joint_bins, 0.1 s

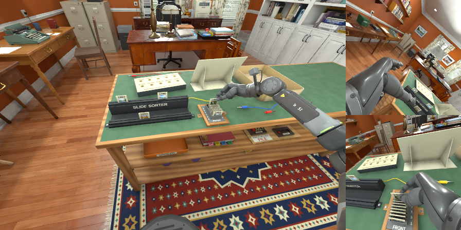R joints 64 64 -50 81 -78 49 -152, 591 -340 95, 8 71 -70, 99 -15 -4, 0, tips 15 41 124, 17 54 125, 6 45 63, -10 42 56, -22 41 51. L joints 9 50 68 143 81 -86 97, 325 369 336, 71 -67 -20, -69 -73 0, 96, tips 15 12 123, 21 -106 124, 4 -106 125, -13 -107 122, -28 -104 102. Torso joints 192. Base. Head -10 37. Camera 128 -16 482, 69 -14 -71, -18 -98 2

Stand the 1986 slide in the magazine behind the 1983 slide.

126 130 128 130 128 125 128 0 128 128 128 128 128 128 128 128 128 128 128 128 128 128 128 128 128 128 128 128 128 128 255 128 128 128 128 128 128 128 128 128 128 128 128 128 128 128 128 128 128 128 128 128
